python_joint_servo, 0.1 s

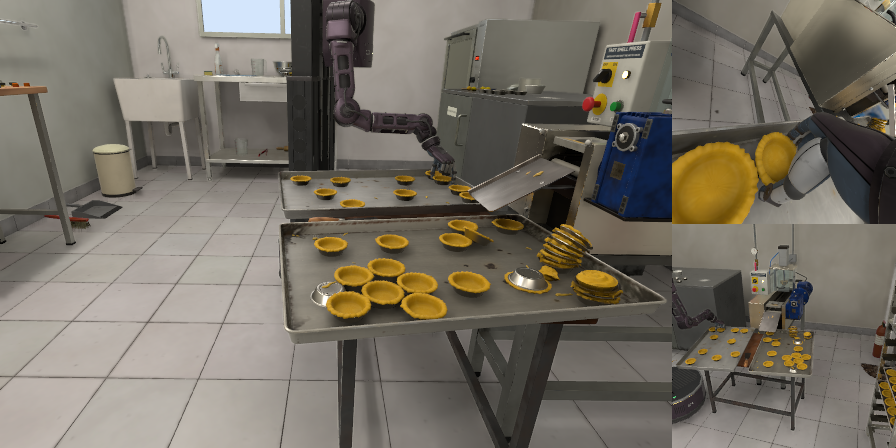R joints 4 15 -21 90 -12 -62 50, 458 -171 21, 0 0 -100, 93 -38 0, 43, tips 13 2 104, 12 77 106, 5 38 54, -8 35 49, -18 34 44. Torso joints 608. Base. Camera 561 -1525 359, -32 87 -37, 94 35 2
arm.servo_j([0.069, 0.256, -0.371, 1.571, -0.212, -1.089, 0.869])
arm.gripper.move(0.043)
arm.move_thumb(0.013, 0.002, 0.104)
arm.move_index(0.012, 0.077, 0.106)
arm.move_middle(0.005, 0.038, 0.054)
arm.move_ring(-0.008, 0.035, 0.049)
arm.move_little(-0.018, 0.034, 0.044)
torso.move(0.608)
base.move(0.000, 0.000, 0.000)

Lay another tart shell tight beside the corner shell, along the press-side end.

arm.servo_j([0.069, 0.255, -0.371, 1.568, -0.213, -1.086, 0.870])
arm.gripper.move(0.044)
arm.move_thumb(0.013, 0.000, 0.104)
arm.move_index(0.012, 0.079, 0.106)
arm.move_ring(-0.008, 0.034, 0.049)
